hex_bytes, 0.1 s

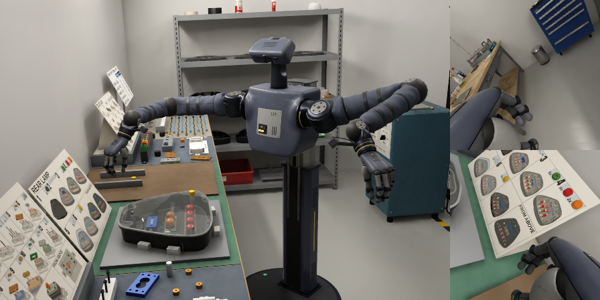R -460 597 1736, 1 100 0, -69 1 -72, 31, tips 15 24 125, 24 70 126, 6 70 125, -9 41 65, -21 39 59. L 438 552 1272, 6 98 -18, -29 19 94, 27, tips 15 -26 124, 23 -68 126, 6 -67 126, -10 -40 66, -21 -39 60. Base. Camera 734, -1 29 96, 100 4 0

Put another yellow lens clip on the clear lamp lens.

7188AD804804803850AE3800800800800800800800800800800800800800800800800800800800800800B84800800800800800800800800800800800800800800800800800800
